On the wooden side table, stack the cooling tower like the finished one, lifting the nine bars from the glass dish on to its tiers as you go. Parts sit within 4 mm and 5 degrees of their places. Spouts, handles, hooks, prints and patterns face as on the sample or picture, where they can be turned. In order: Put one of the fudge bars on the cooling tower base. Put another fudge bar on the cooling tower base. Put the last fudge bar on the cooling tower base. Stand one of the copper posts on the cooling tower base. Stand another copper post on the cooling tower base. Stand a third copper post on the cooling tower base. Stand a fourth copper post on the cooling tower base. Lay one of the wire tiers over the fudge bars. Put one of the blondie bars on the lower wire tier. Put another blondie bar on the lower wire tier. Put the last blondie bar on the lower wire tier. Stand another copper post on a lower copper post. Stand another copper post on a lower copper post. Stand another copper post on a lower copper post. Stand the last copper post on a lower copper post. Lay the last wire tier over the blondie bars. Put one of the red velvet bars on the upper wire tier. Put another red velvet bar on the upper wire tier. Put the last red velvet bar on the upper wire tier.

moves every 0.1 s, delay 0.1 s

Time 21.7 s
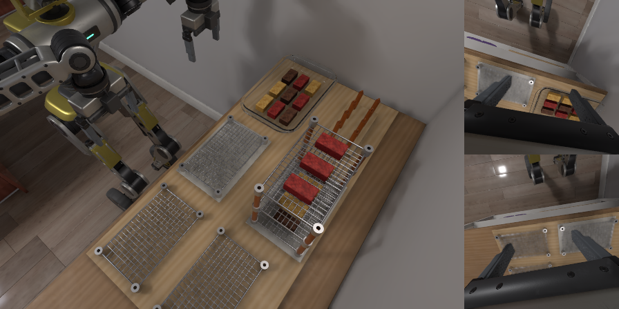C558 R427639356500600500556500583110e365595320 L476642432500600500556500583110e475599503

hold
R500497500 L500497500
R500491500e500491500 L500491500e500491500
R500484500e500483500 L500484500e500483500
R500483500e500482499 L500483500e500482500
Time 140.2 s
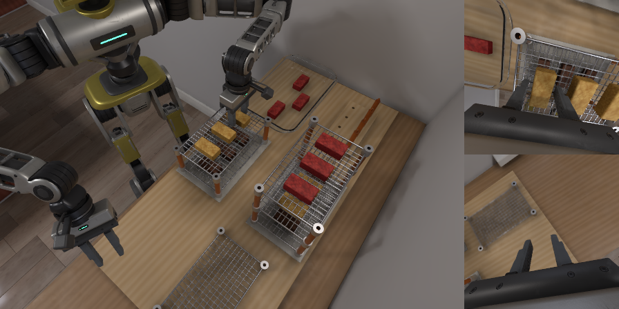C558 R429665284525587456413500451036e347602327 L501672389500600500438500422048e530621456

L502474500
L511467501499500499500
L524467503498500497500e500484513
L538481506497500496500e500492521
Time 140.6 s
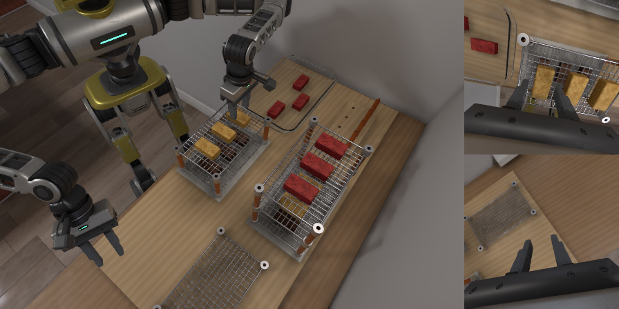C558 R429665284525587456413500451036e347602327 L503663389501600499438500422048e530618456

L548498507496500495488e499501525
L552509507496500494500
L552511506496500494500
L551512505496501494500
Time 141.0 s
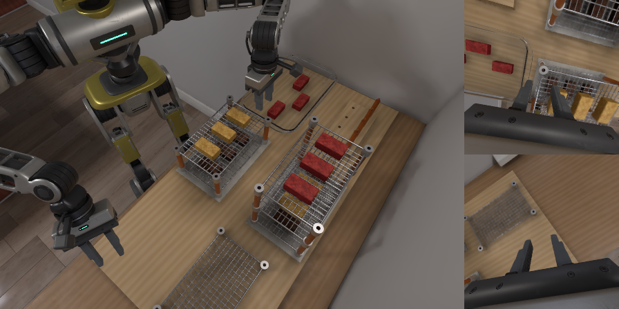C558 R429665285525587456413500451036e347602327 L523660392508599493438500422036e530616466

L552513503496501494500
L552512500496500494500
L552512497496500494500
L552512494495500494500
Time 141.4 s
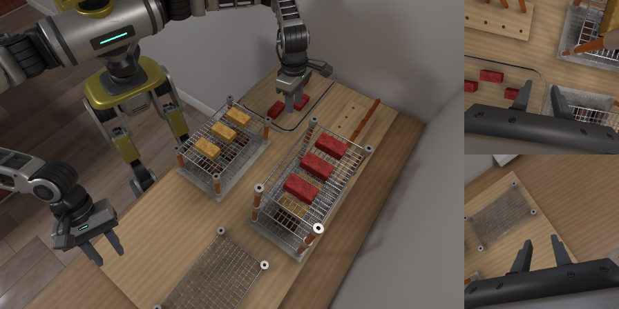C558 R429665285525587456413500451036e347602327 L549666393517598486437500422036e530619471

L551512491495500494500
L551511488496500494500
L550511486496500494500
L550511484495500494500
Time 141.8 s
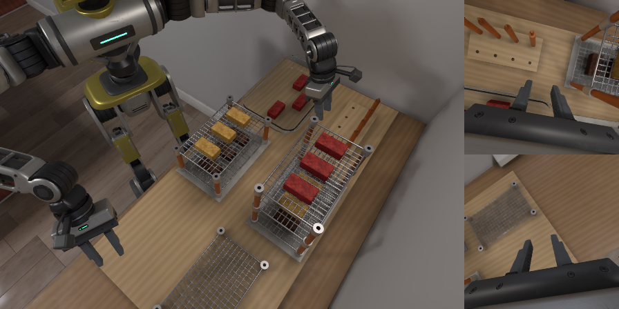C558 R429665285525587456413500451036e347602327 L572671389525595480437501422036e530621465

L548511484495500495500
L541510486496500495500
L531507489497500496500
L516503493
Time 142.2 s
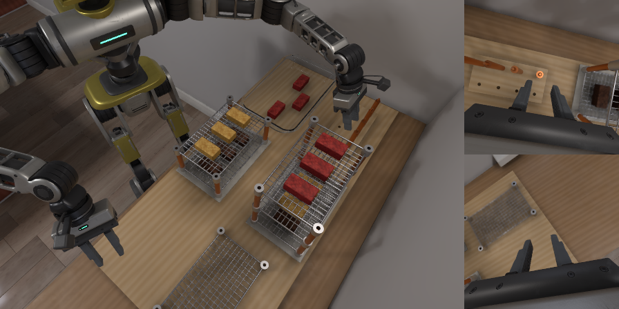C558 R429665284525587456413500451036e347602327 L592676383531592475437501422036e530624453

L504501496499500499500
hold
hold
L501509499
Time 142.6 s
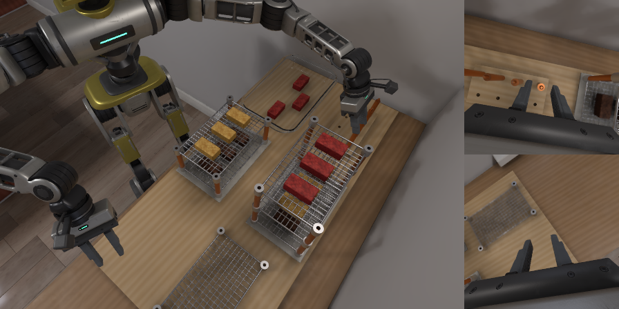C558 R429665285525587456413500451036e347602327 L594676382533591474437500423036e530624451

L502518498
L502527496499500500500
L503531496
L503528497
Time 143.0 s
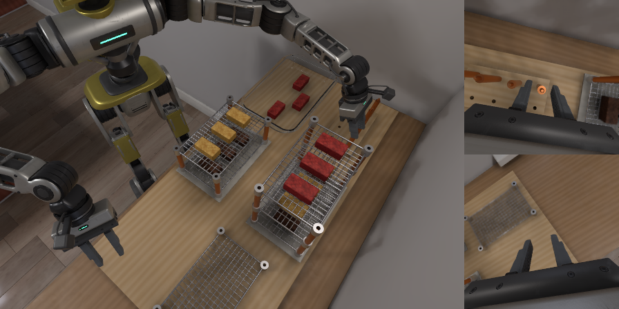C558 R429665285525587456413500451036e347602327 L595685381533591473437500422036e529629448

L502521498
L502516499
L501513499
L501507499
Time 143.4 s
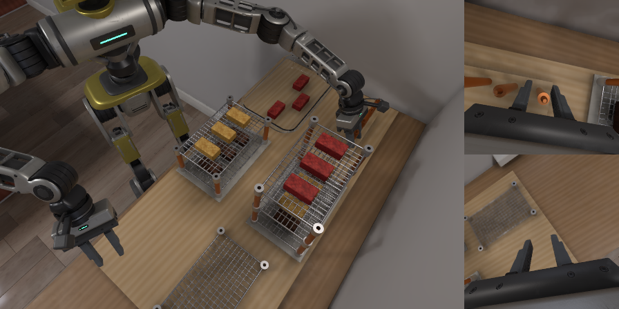C558 R429665285525587456413500451036e347602327 L596694380533591473437500422036e528632445

L500503500
hold
hold
hold
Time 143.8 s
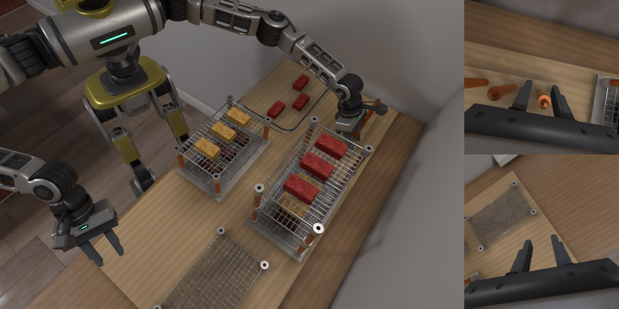C558 R429665284525587456413500451036e347602327 L596696380533591473437500422036e528633444

L500499500500500500464
hold
L500500500
hold
hold
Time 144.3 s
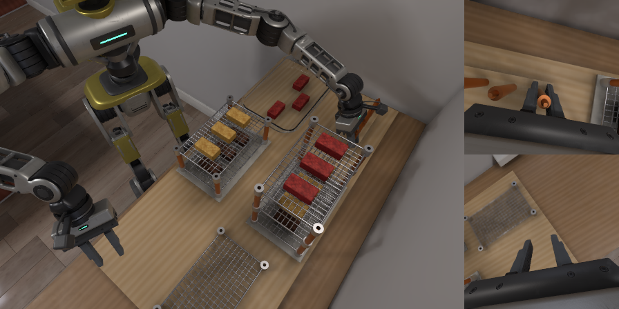C558 R429665284525587456413500451036e347602327 L596696380533591473437500422015e528633444

hold
L500488500
L499475500
L494462502e506480515
L487456504e506478523
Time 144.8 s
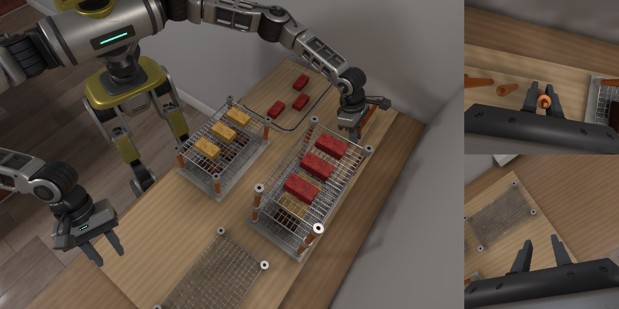C558 R429665284525587456413500451036e347602327 L596688380533591473437500422015e528631446

L476457508e504481533
L466464512e502484539
L459474514
L454483515
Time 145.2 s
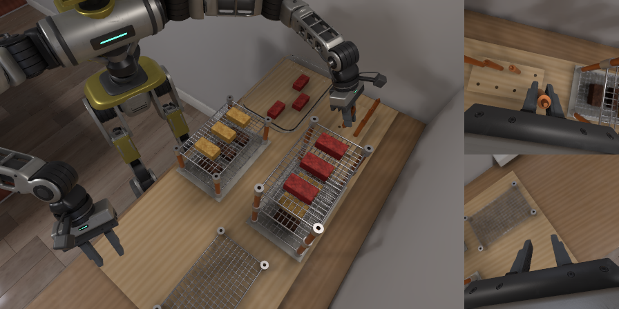C558 R429665285525587456413500451036e347602327 L581670385533590473437500422015e530621464

L451489514
L449492512
L448493505
L448494498
